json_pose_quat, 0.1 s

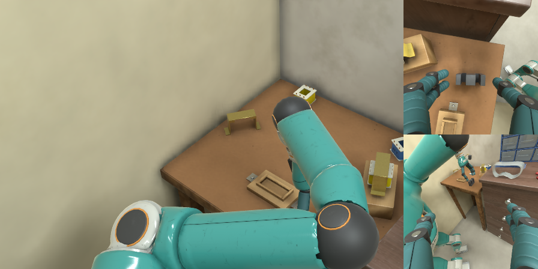R 365 -101 216, 5 89 -45, 97 -14 -17, 126, tips 0 -75 146, 12 74 147, -12 74 147. L 409 376 76, 24 -20 -95, -64 -77 0, 80, tips 0 49 146, 12 -48 147, -12 -48 147. Base. Camera 239 -332 945, -5 75 -66, 99 -2 -10
{"right": {"position": [0.365, -0.101, 0.216], "rotation": [0.397, -0.672, -0.522, -0.344], "gripper": 0.126, "thumb": [0.000, -0.075, 0.146], "index": [0.012, 0.074, 0.147], "middle": [-0.012, 0.074, 0.147]}, "left": {"position": [0.409, 0.376, 0.076], "rotation": [0.053, 0.929, -0.334, 0.150], "gripper": 0.080, "thumb": [0.000, 0.049, 0.146], "index": [0.012, -0.048, 0.147], "middle": [-0.012, -0.048, 0.147]}, "base": [0.000, 0.000, 0.000]}

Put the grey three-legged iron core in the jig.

{"left": {"position": [0.405, 0.378, 0.054], "rotation": [0.053, 0.930, -0.330, 0.149], "gripper": 0.081, "thumb": [0.000, 0.050, 0.145]}}
